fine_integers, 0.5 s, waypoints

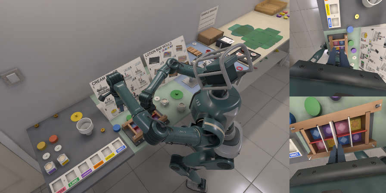R 408 135 98, 1 -1 -100, -50 -86 0, 3. L 500 250 310, -1 0 -100, 65 -76 0, 13. Base. Camera 126 756 1056, 28 -62 -73, -93 -37 -5
40752,13503,9757,30290,-8174,104,293,50042,25036,30953,29454,10881,-116,1293,0,0,0

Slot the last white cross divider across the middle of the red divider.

40778,13511,9250,30288,-8209,102,0,50063,25009,30945,29452,10882,-120,1293,0,0,1
